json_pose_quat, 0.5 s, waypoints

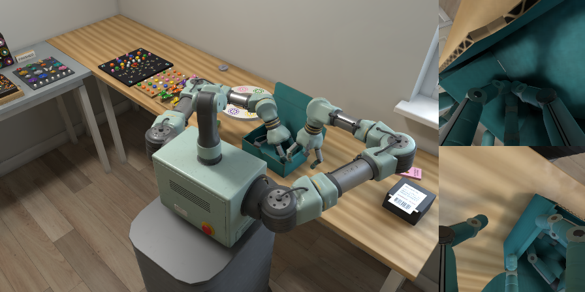R 440 -96 83, 1 12 -99, 17 98 12, 76, tips 0 -46 147, 40 23 147, -40 23 146. L 451 -35 27, -9 -58 -81, 13 80 -58, 0, tips 0 6 147, 7 -4 147, -7 -4 147. Base. Camera -520 -487 1032, 58 48 -66, 62 -78 -3
{"right": {"position": [0.440, -0.096, 0.083], "rotation": [0.001, 0.086, 0.995, 0.059], "gripper": 0.076, "thumb": [0.000, -0.046, 0.147], "index": [0.040, 0.023, 0.147], "middle": [-0.040, 0.023, 0.146]}, "left": {"position": [0.451, -0.035, 0.027], "rotation": [0.024, -0.076, -0.949, 0.306], "gripper": 0.000, "thumb": [0.000, 0.006, 0.147], "index": [0.007, -0.004, 0.147], "middle": [-0.007, -0.004, 0.147]}, "base": [0.000, 0.000, 0.000]}

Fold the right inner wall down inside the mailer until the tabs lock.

{"right": {"position": [0.439, -0.096, 0.078], "rotation": [0.005, 0.087, 0.995, 0.053], "gripper": 0.082, "thumb": [0.000, -0.047, 0.147], "index": [0.047, 0.029, 0.148]}, "left": {"position": [0.449, -0.047, 0.023], "thumb": [0.000, 0.002, 0.144], "index": [0.001, -0.001, 0.144], "middle": [-0.001, -0.001, 0.144]}}
